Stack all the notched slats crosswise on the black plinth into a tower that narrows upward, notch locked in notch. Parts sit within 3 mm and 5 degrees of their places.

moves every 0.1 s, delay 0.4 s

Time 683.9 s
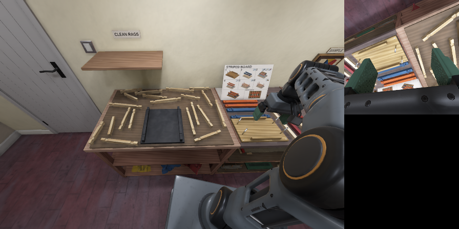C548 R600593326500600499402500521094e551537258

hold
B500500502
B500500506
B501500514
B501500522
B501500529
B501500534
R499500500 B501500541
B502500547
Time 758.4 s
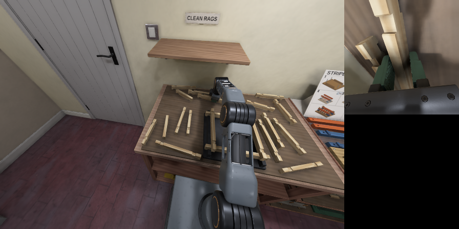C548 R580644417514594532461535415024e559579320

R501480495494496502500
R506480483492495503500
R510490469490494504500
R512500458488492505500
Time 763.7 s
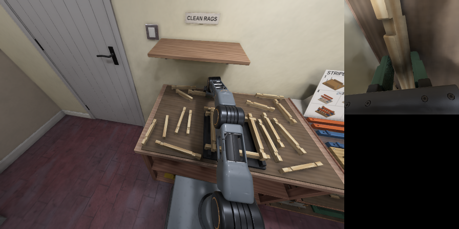C548 R572643432514586549477551417032e555588324

hold
hold
hold
hold
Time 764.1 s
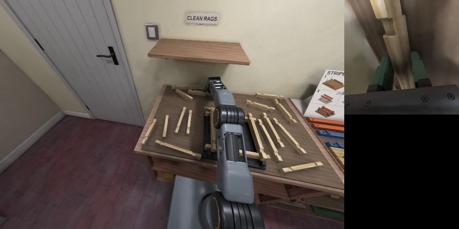C548 R572643432514586550477552418032e555588324

hold
hold
R500499500
R501487499
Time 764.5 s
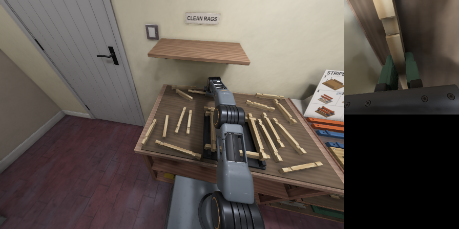C548 R572643432514586550477552418016e555587324

R502474494
R504468480499498503500
R507472466498497506500
R510481454498497508500
R511490447497497508500
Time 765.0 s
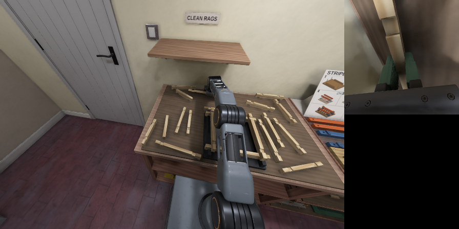C548 R572639431514586550477552418015e555586323

R512494444495497508500
R513493444494497507500
R515489445493497505500
R516484446491498504500
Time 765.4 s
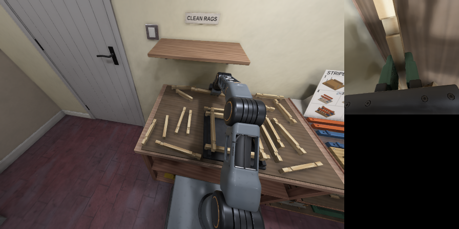C548 R575630416505587548476548416015e557569313

R517479449489498502500
R519475451487498500500
R521471452485498499500
R521471453484499498500
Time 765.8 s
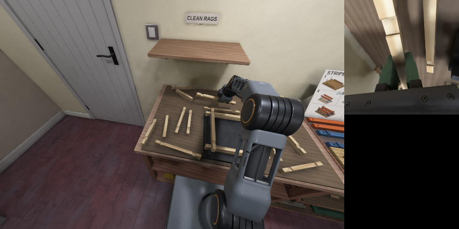C548 R581626393496591541475539411015e560554298

R520482457484499497500
R518495462484499496500
R513512476486499496500
R506521488489499497500
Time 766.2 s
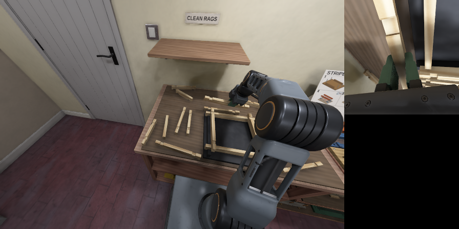C548 R588615373495597524477522405015e560547286

R502518497493499498500
R500507499
R500500500500500500500
hold
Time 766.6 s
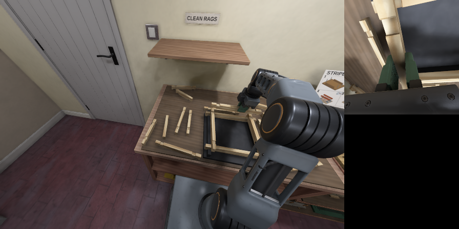C548 R595615360500600504479504402015e561545283

R500501500
R499506500
R499511500500501501500
R500513500
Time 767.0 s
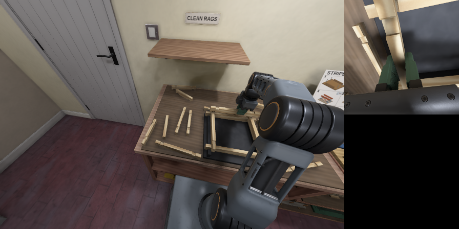C548 R595618359501600500480500402015e562546285

R500512500
R500509500
R500507500
R500504500
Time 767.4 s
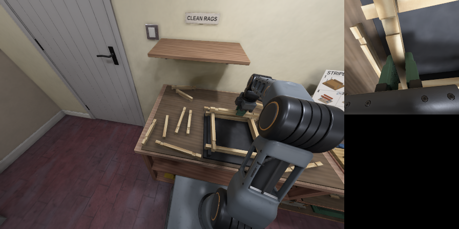C548 R595622359500600500479500402015e562546286

hold
R500501500
hold
R500501500500500500526
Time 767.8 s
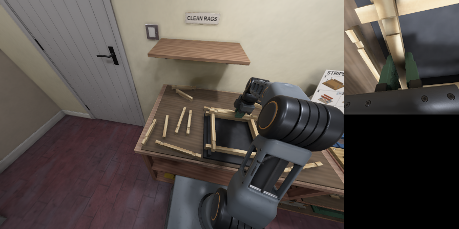C548 R595625359500600500479500402015e562547287

hold
hold
hold
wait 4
R500498500500501500500
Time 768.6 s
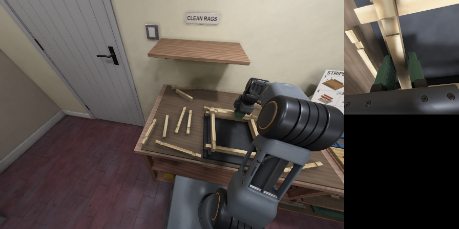C548 R595625359500600500479500402029e562547287

R501487499500506500500
R504475497500512500500
R509470492500517500500
R514474487500519500500
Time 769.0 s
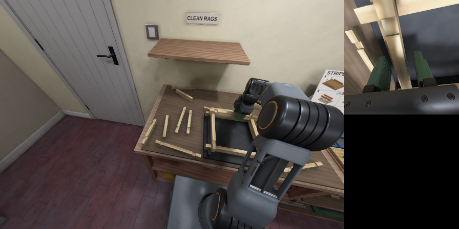C548 R595625359500600500479500402041e562547287

R519483483500519500500
R523491479499519500500
R526496477499519500500
R526496476500519500500
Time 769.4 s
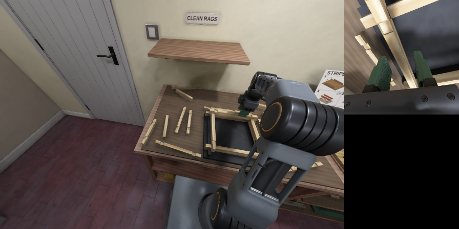C548 R597616357500600500461500408041e562546284

R526497476500519500500
R525498477500519500500
R526499476500519500500
R526498476500519500500
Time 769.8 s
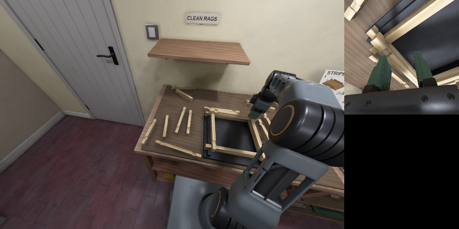C548 R607612348500600500437500422041e563544279

R525498476499519500500
R525500476499519500500
R523505477500519500500
R521512479500519500500
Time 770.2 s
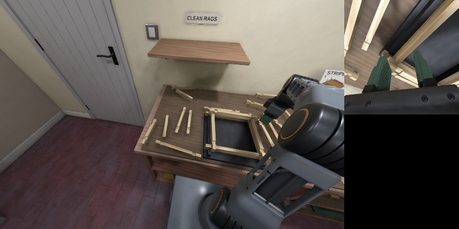C548 R617611338500600500418500442041e565543275

R517521484499519500500
R512528489499519500500
R507533494500519500500
R504534496500519499500
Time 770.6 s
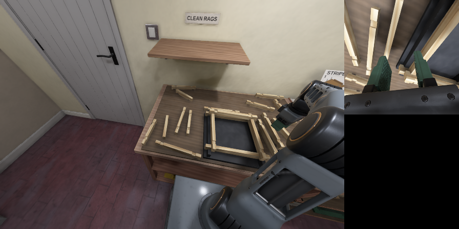C548 R627612329499600500406499467041e568543272

R502534498500517499500
R501530500500514500500
R500518500500509500500
hold
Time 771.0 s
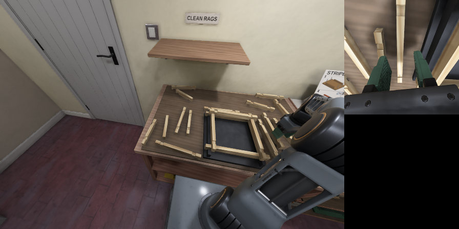C548 R632624324499600500400499495041e572544273

hold
hold
R500508499
R500516498
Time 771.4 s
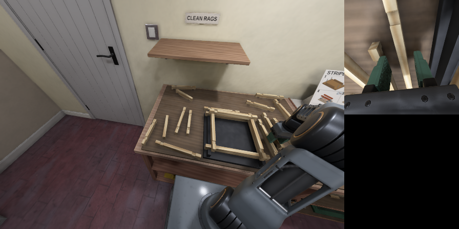C548 R632634324500600499401500512041e575546275

R500520498
R500517499
R500514500
R500512500
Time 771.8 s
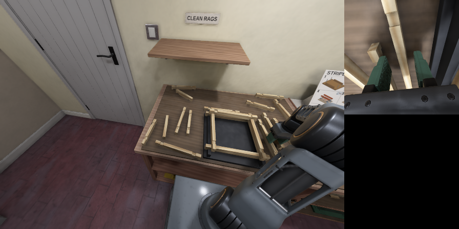C548 R632636324500600499401500512041e575546276

R500507500
hold
hold
R500500500500500500460
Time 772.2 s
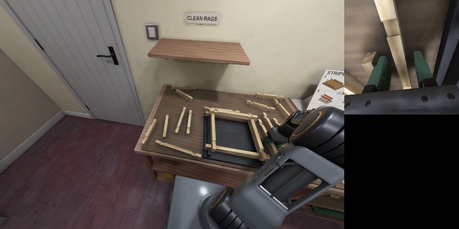C548 R632643323500600499401500512041e578548277

hold
hold
hold
hold
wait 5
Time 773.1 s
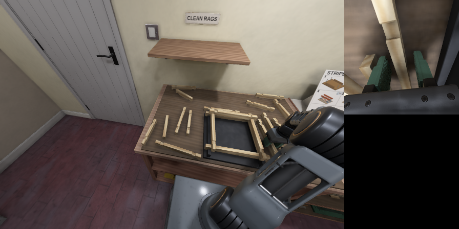C548 R632644323500600500401500512041e578549278

R500498500
R500486500
R500472500500499500500
R499460500500494500500
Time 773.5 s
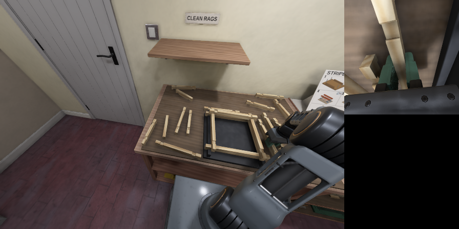C548 R632644323500600500401500512016e578549278

R499455500500488500500
R498455499500484500500
R498456499500481500500
R497458500500481500500
